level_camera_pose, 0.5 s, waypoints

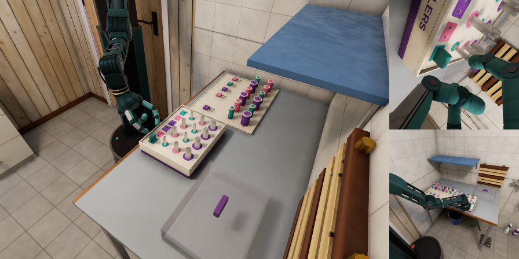R -146 527 564, 66 57 -49, 48 -82 -31, 45, tips 0 30 106, 27 16 152, -27 16 152. Base. Camera 1468, 3 68 73, 100 -4 0
R463632391566557451548418469045t500500500i500500500m500500500 B500500500

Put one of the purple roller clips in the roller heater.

R474627407558561447511429430045
